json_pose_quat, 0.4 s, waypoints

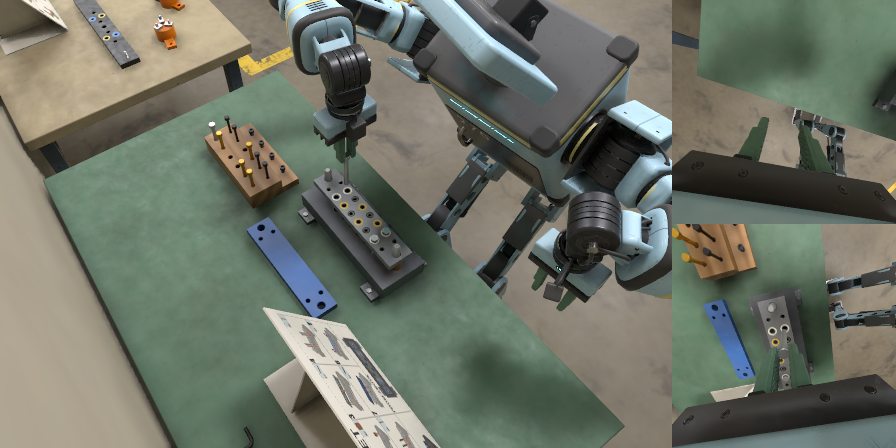R 446 -116 217, 0 0 -100, -99 10 0, 14. L 371 333 173, 0 1 -100, 0 -100 -1, 42. Base. Camera 916 437 1028, -35 -44 -82, -76 65 -3
{"right": {"position": [0.446, -0.116, 0.217], "rotation": [0.002, 0.670, -0.742, 0.001], "gripper": 0.014}, "left": {"position": [0.371, 0.333, 0.173], "rotation": [0.005, -1.000, 0.002, -0.002], "gripper": 0.042}, "base": [0.000, 0.000, 0.000]}

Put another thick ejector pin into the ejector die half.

{"right": {"position": [0.445, -0.114, 0.161], "rotation": [0.005, 0.670, -0.742, 0.002], "gripper": 0.000}}
